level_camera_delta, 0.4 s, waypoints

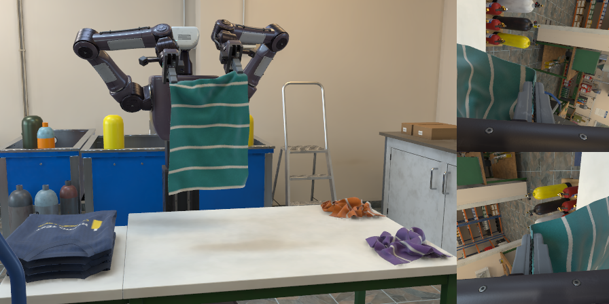R -175 24 1569, 21 53 -82, -13 85 51, 3. L 37 -9 1623, 21 53 -82, 13 -85 -51, 2. Base. Camera 1349, 0 16 99, 100 0 0

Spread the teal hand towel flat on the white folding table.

R503500500500500500497 L503500500500500500498 B462460448
